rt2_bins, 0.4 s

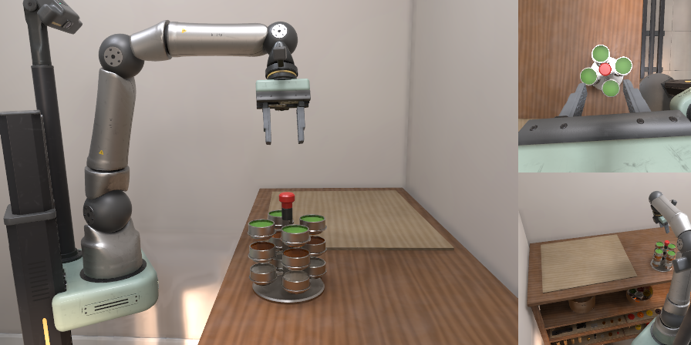R 358 -351 309, -19 -38 -91, -90 44 0, 55. Base. Camera -73 -1094 406, 44 88 -19, 89 -45 -3

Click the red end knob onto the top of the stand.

1 128 128 128 128 128 128 127 128 128 128
